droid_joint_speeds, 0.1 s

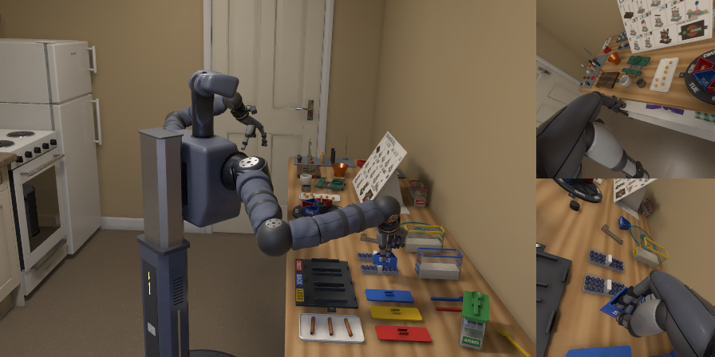R joints 108 127 -97 104 109 -71 -46, 273 -587 95, 5 2 -100, 94 35 5, 0, tips 15 39 124, 24 52 126, 7 53 125, -10 40 58, -21 40 53. L joints 98 56 -66 126 77 -99 66, 460 199 254, 0 0 -100, -100 0 0, 96, tips 15 12 123, 23 -106 124, 6 -106 125, -10 -40 66, -21 -39 60. Torso joints 652. Base. Camera -924 -1321 744, 66 69 -29, 72 -69 3

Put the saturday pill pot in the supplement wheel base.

[-0.14, -0.27, 0.04, 0.66, -0.17, 0.25, 0.69, 1.00, 0.000, 0.000, 0.000, 0.000, 0.000, 0.000, 0.000, 0.000, 0.000, 0.001, 0.008, -0.014, -0.003, 0.013, -0.027, -0.03, 0.02, -0.01, 0.03, -0.02, 0.02, 0.01, 0.00, 0.000, 0.000, 0.000, 0.000, 0.000, 0.000, 0.000, 0.000, 0.000, 0.000, 0.000, 0.000, 0.000, 0.000, 0.000, 0.014, 0.000, 0.000, 0.00]
